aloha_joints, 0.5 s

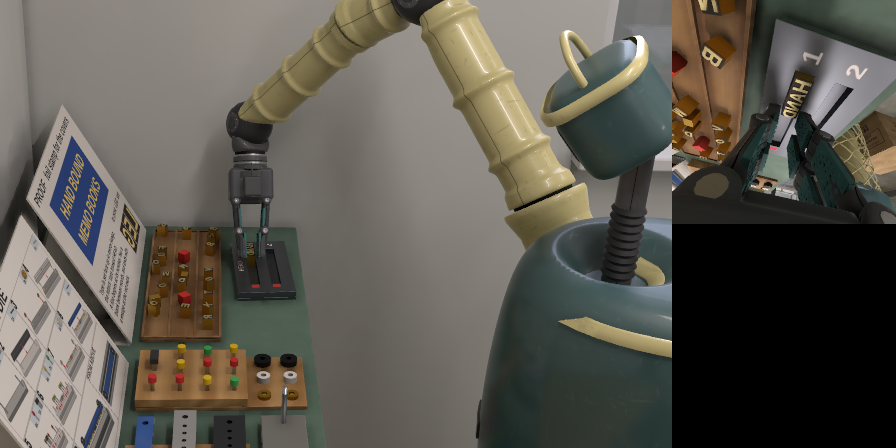R joints 147 21 -22 98 16 -66 33, 650 -473 47, -15 45 -88, -95 -32 0, 21. Torso joints 443. Base. Camera 214 1326 997, 14 -89 -43, -98 -18 5
[2.557, 0.359, -0.384, 1.710, 0.283, -1.147, 0.568, 0.19, 0.443, 0.000, 0.000, 0.000]

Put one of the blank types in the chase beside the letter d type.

[2.577, 0.348, -0.389, 1.705, 0.282, -1.171, 0.579, 0.18, 0.443, 0.000, 0.000, 0.000]
